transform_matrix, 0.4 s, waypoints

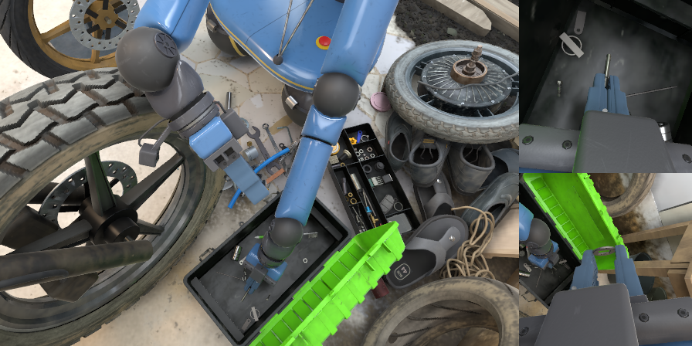R 566 397 492, -12 80 -59, 30 60 74, 24. L 631 487 36, 57 15 -81, 26 -97 0, 4. Camera 689 510 949, -29 -26 -92, -75 66 6
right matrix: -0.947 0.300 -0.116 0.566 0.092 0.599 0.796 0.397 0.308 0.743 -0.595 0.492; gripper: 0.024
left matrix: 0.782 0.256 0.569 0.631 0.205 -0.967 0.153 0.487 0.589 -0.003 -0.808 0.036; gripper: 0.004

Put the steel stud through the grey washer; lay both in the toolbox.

right matrix: -0.947 0.300 -0.116 0.567 0.092 0.599 0.796 0.397 0.308 0.743 -0.595 0.493; gripper: 0.000
left matrix: 0.737 0.002 0.675 0.590 -0.083 -0.992 0.094 0.501 0.670 -0.125 -0.732 0.183; gripper: 0.000
